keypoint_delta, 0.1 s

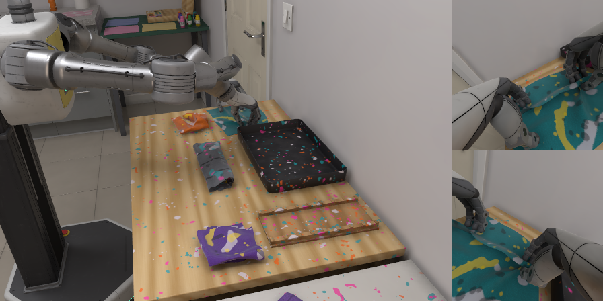R 43 611 1273, 1 99 16, 97 -5 22, 14, tips 17 39 133, 25 70 135, 6 68 134, -11 65 131. L -3 609 1414, 8 98 -20, -97 4 -22, 62, tips 12 -11 134, 25 -88 136, 7 -90 135, -11 -87 131. Base. Camera 1427, -2 49 87, 100 4 0

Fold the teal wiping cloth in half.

R500504500495500499503500501t499497501i500500500m500501501r500500500 L502503501517500503488500496t501487500i500506499m500505499r500503500 B500500500
